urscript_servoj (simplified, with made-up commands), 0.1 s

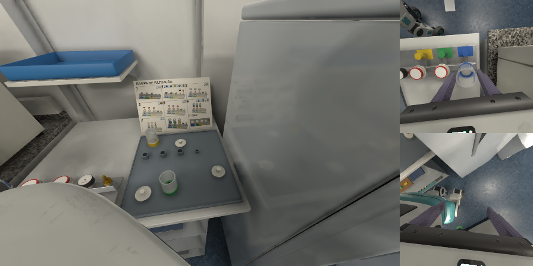R joints -9 113 71 140 153 -103 75, 161 -243 1179, 0 0 -100, 0 -100 0, 128. L joints 83 140 -83 83 95 -94 168, -24 716 1008, 0 -1 -100, -70 71 0, 65. Torso joints 393. Base. Head 31 40. Camera 142 44 1372, 65 40 -64, 52 -85 0
right: servoj([-0.1530, 1.9696, 1.2333, 2.4441, 2.6659, -1.7975, 1.3127])
right: rq_move(0)
left: servoj([1.4428, 2.4368, -1.4443, 1.4400, 1.6623, -1.6334, 2.9294])
left: rq_move(126)
set_torso([0.393])
set_base([0.000, 0.000, 0.0000])
set_head([0.5494, 0.6991])

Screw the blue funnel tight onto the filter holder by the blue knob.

left: rq_move(205)
set_base([0.000, 0.000, -0.0001])
